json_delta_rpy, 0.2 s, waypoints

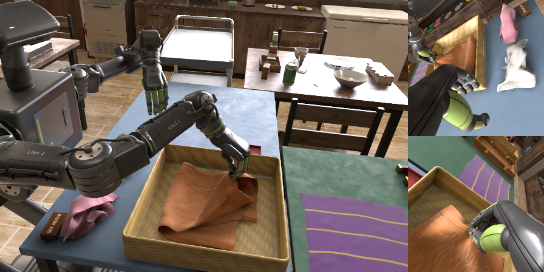R 618 -7 117, 0 0 -100, 100 -4 0, 0, tips 22 53 119, 23 63 127, 5 48 122, -12 49 122, -28 52 109. L 315 219 169, 0 1 -100, -41 91 1, 52, tips 15 -14 124, 21 -80 125, 4 -80 125, -12 -81 122, -28 -83 109. Base. Camera 625 -737 667, -11 85 -52, 99 16 5

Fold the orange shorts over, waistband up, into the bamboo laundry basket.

{"right": {"position": {"x": 13.2, "y": 0.8, "z": -11.2}, "thumb": {"thumb_x": -1.4, "thumb_y": 23.1, "thumb_z": -15.1}, "index": {"index_x": -3.6, "index_y": -29.1, "index_z": -12.2}, "middle": {"middle_x": -0.1, "middle_y": -4.0, "middle_z": -2.2}, "ring": {"ring_x": 0.0, "ring_y": -0.1, "ring_z": 0.0}, "little": {"little_x": 0.1, "little_y": 0.0, "little_z": 0.0}}, "left": {"position": {"x": 0.0, "y": 0.0, "z": -0.1}, "rotation": {"roll": 0.0, "pitch": 0.0, "yaw": 0.1}, "thumb": {"thumb_x": 0.1, "thumb_y": 0.3, "thumb_z": -0.1}, "index": {"index_x": 0.0, "index_y": 0.2, "index_z": -0.4}, "middle": {"middle_x": 0.0, "middle_y": 0.2, "middle_z": 0.0}, "ring": {"ring_x": -0.1, "ring_y": -0.3, "ring_z": 0.0}, "little": {"little_x": -0.3, "little_y": -0.3, "little_z": -0.2}}}
